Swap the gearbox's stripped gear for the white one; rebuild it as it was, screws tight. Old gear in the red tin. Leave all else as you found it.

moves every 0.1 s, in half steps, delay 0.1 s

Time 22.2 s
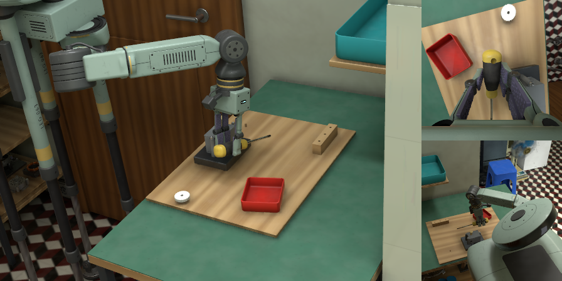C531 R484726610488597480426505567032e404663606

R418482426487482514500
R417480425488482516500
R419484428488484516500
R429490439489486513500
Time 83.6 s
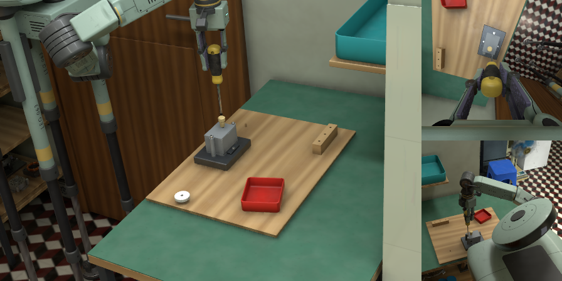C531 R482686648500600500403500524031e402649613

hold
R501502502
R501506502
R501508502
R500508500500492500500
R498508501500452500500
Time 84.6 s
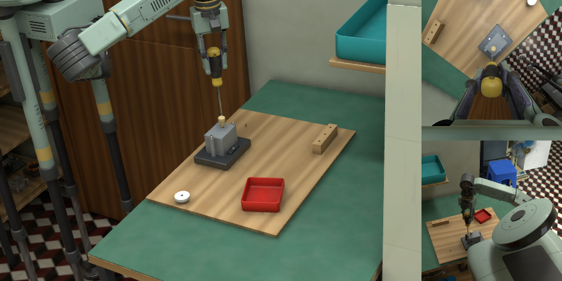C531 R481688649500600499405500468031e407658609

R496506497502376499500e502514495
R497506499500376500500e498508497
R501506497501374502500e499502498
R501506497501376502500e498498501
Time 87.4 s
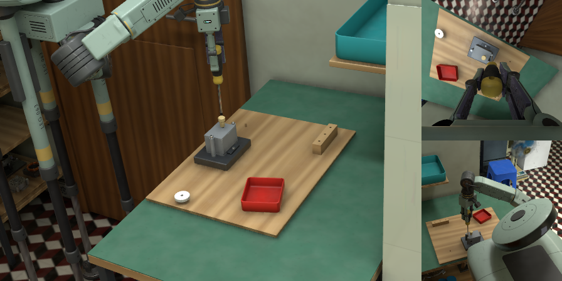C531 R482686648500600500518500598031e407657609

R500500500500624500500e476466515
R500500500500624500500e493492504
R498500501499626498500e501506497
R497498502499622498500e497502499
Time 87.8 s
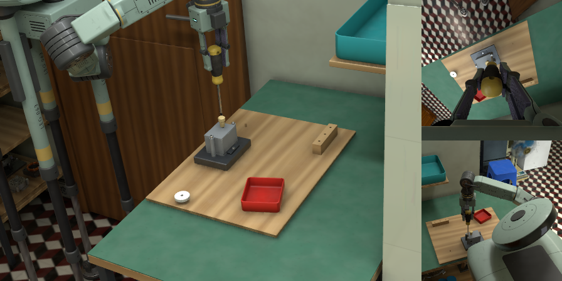C531 R482686648500600500587500549031e403650612

R498500501500624500500e497498499
R497500499502624499500e497494502
R499500498502626499500e498498501
R501500502500626500500e500502500
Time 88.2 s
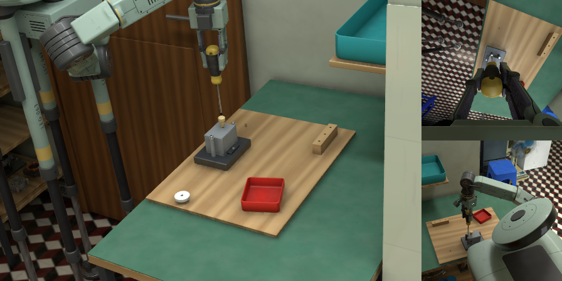C531 R481686648500600500593500464031e402650612

R501500502500624500500e506504499
R501500502500626500500e503504498
R501500502500622500500e498496501
R501500502500622500500e499494503
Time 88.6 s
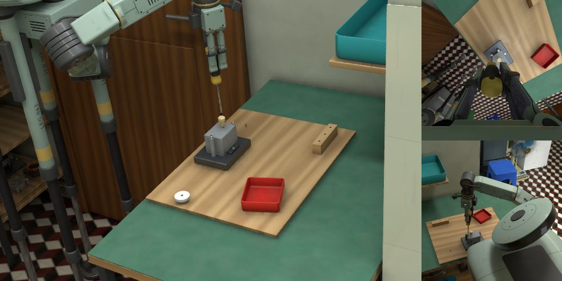C531 R481686648500600500529500404031e403650612

R500500500500624500500e500500500
R500500500500624500500e503508496
R501498502500626500500e505508497
R501498502500624500500e499496503
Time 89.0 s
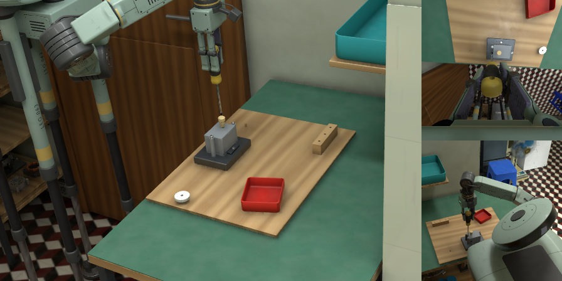C531 R481686648500600500444500417031e403650612

R502500499500624500500e497494504
R502500499500622500500e500500500
R502500499500614500500e506510494
R500500500500572500500e508512493
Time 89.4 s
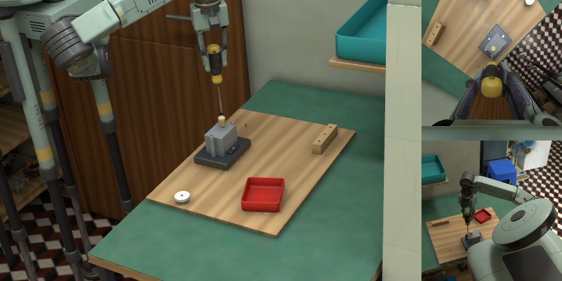C531 R482686649500600500400500493031e403650612

R500500500500530500500
hold
hold
R498502501500500500500
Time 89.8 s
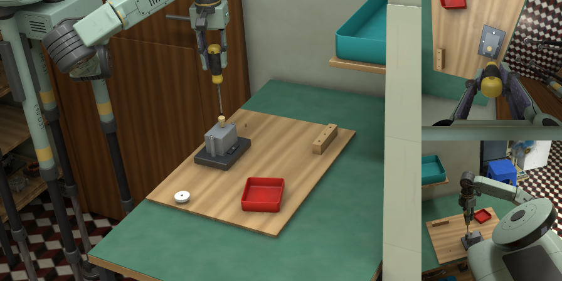C531 R482686648500600500403500525031e404651611

R498506501
R498510501
R500510500500492500500
R500506500500454500500
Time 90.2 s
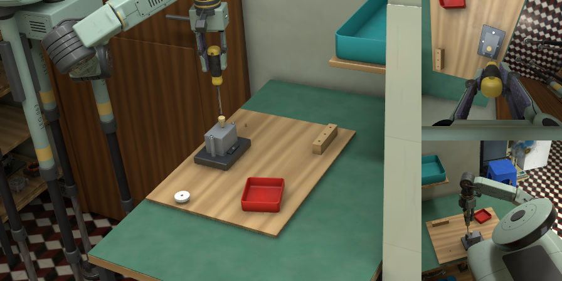C531 R481688649500600500403500525031e403652611

R498504501500414500500e527550478
R498506501500390500500e530554479
R500506500501386502500e517530489
R500506500501384502500e501506497
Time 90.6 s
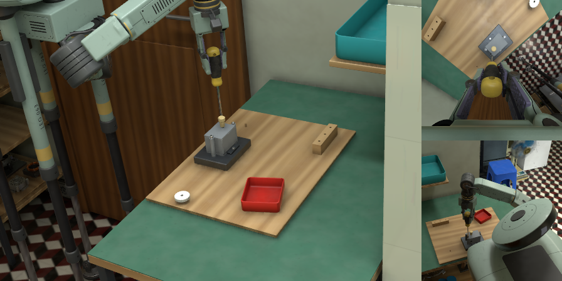C531 R481688649500600499407500464031e407659608

R500506500501386502500e493496499
R500506500501384502500e498506497
R499506498501386502500e498508497
R499506498501384502500e496504497
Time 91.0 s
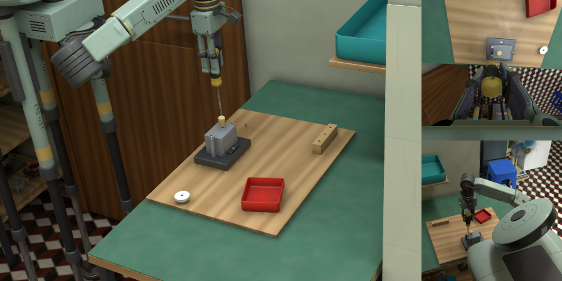C531 R481688649500600500462500407031e408660608

R497506499500386500500e495502498
R497506499500384500500e496502497
R501506497501386502500e499504498
R501508497501386502500e502504499
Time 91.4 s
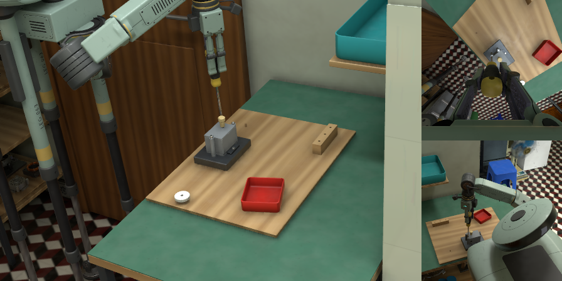C531 R481688648501600500542499409031e407660607

R501508497501384502500e500502500
R499508498500386500500e496498500
R503508496501384502500e502504499
R504508500499384503500e503504498
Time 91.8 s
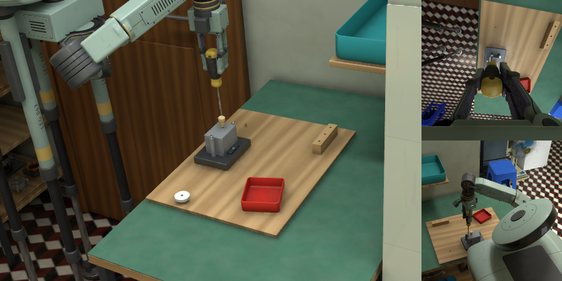C531 R481688648501600500595499469031e407660608

R501508502498384501500e500498500
R500508500500384500500e494494501
R500508500500384500500e499506498
R503508498501386502500e502506499
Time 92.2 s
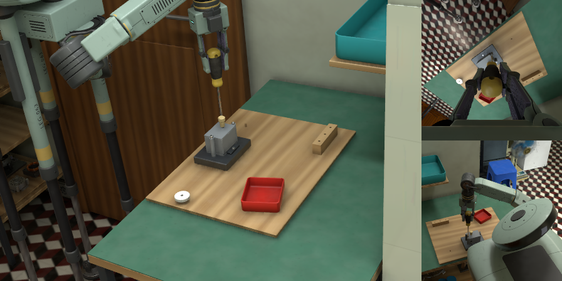C531 R481688648501600500587500550031e407660608

R503508498501386502500e500500500
R503508498501384502500e503506498
R501508502500394500500e509514495
R501508502500432500500e504510495
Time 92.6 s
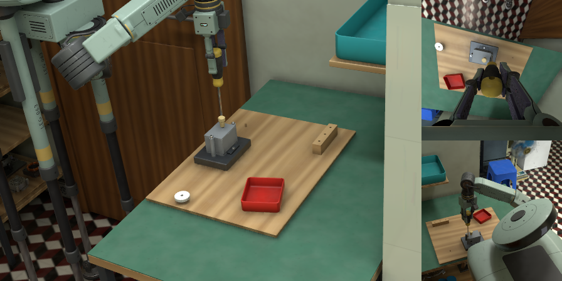C531 R482688648500600500523500597031e408660608

R500508500500472500500
hold
hold
R502498499
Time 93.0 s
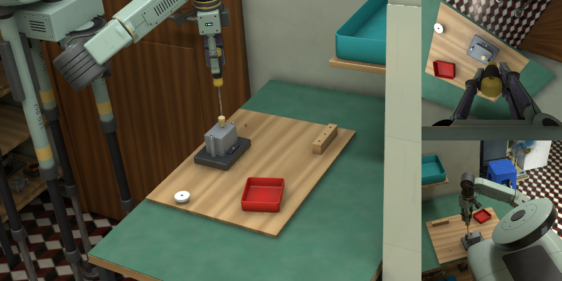C531 R482688648500600500501500600031e409661607

R500488500
R500486500
R500490500500510500500
R500496500500550500500
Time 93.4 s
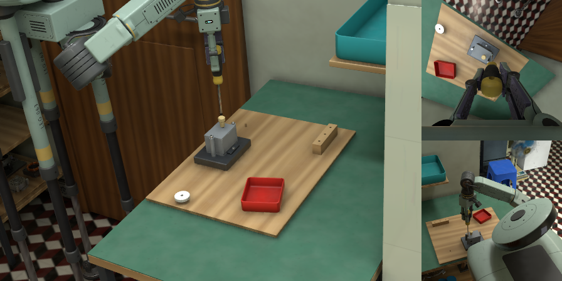C531 R482686648500600500502500600031e409661608

R500498500500596500500
R499498498500618500500e460438527
R499500498500624500500e469458519
R497500499499626498500e488488507
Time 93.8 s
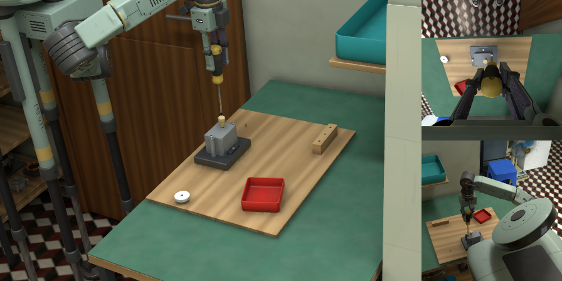C531 R482686648500600500564500577031e404652611

R498500501499624498500e494498501
R498500501500624500500e497496502
R498498501500624500500e498496501
R500500500500622500500e497500499
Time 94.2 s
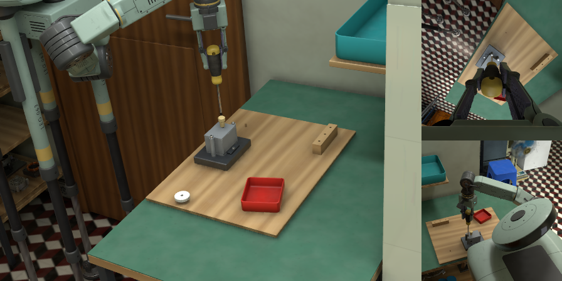C531 R481686648500600500600500498031e402650612

R497500499502626499500e499502498
R497500499502626499500e499504498
R501500502500626500500e502502499
R499500503500622500500e501496502
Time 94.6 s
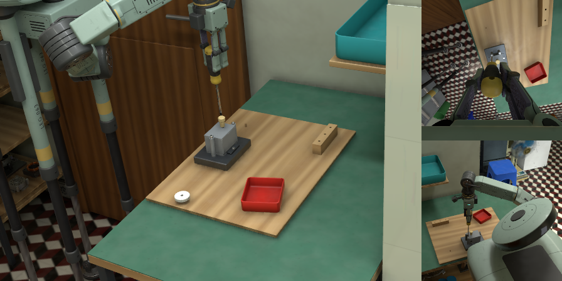C531 R481686648500600500561500421031e402650612

R499500503500624500500e501496502
R500498500500624500500e502502499
R501500502500624500500e506506499
R501500502500622500500e503504498
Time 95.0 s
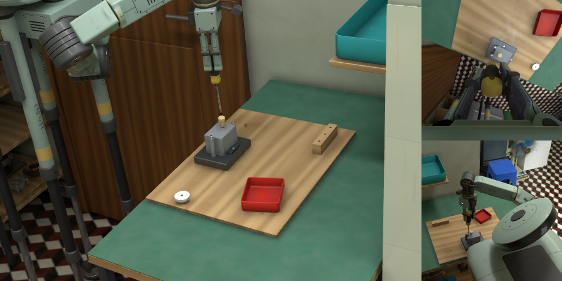C531 R481686648500600500477500403031e402650612

R501500502500626500500e499494503
R503498501500624500500e499494503
R502500499500626500500e503500501
R502500499500624500500e505508497
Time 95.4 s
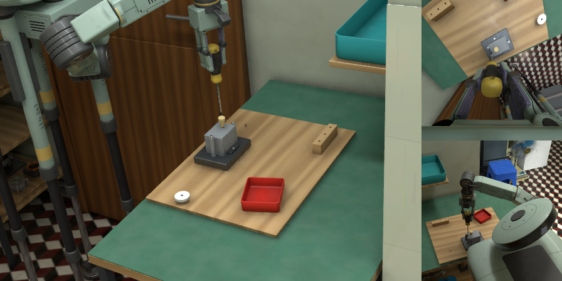C531 R481686649500600500410500457031e402650612

R500500500500618500500e503504498
R500500500500576500500e502502499
R500500500500528500500
R500500500500506500500
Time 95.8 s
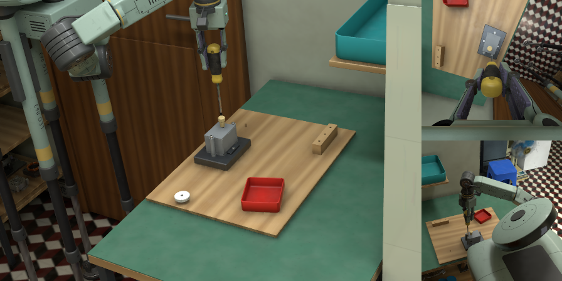C531 R481686649500600500402500522031e403650612

hold
hold
R500502500
R501506502
R501510502
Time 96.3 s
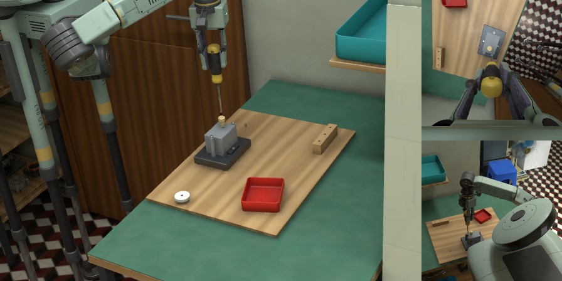C531 R481686649500600500403500523031e403650612

R500510500500492500500
R500508500500450500500
R498504501500406500500
R498504501500382500500
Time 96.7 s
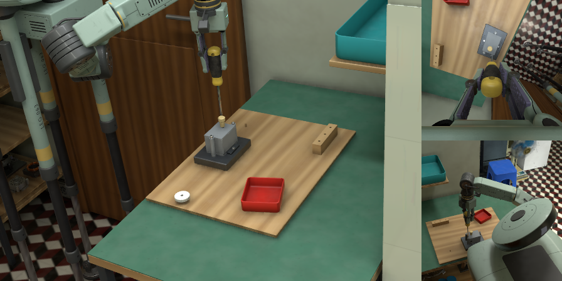C531 R482688649500600500400500509031e404653611

R498506501500378500500e521540484
R502506499501376502500e503514494
R502506499501374502500e495502498
R500506496503374501500e498508497
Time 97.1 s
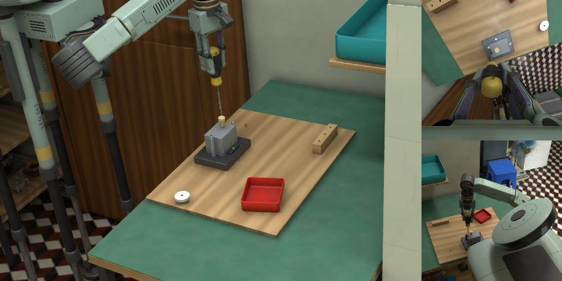C531 R481688649500600499428500430031e408660608

R498506497502374499500e497510495
R500506500500376500500e498506497
R499506498500376500500e496498500
R499506498500374500500e497504499
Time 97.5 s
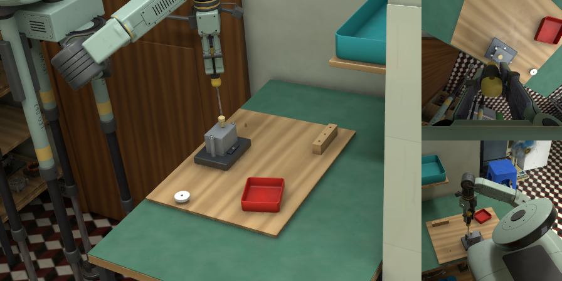C531 R481688648500600500509500400031e408661607

R499506498500374500500e499506498
R501506497500376500500e500502500
R504506495501376502500e496494500
R501506497500376500500e502502499
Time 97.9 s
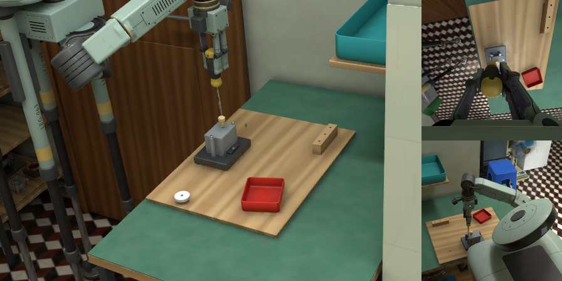C531 R481688648500600500584500445031e408661607

R502506499500376500500e502504499
R502506499500376500500e500502500
R502506499500374500500e499494503
R503506501500376500500e502502499
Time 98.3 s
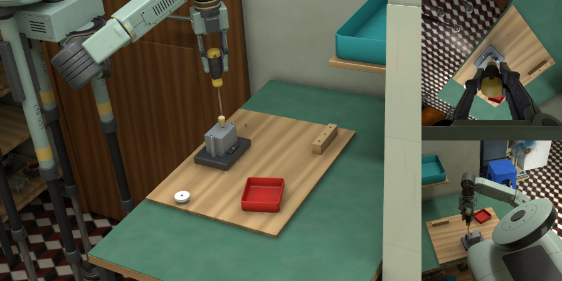C531 R481688648500600500595500531031e408661608

R503506501500376500500e502502499
R503506501500374500500e500500500
R503506501500382500500e505510497
R501506502500424500500
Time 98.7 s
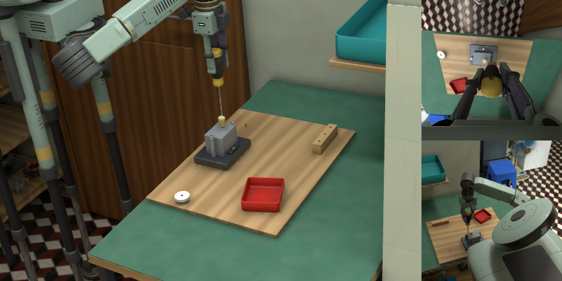C531 R482688648500600500536500593031e408660608

R500506500500470500500
R500506500
hold
hold
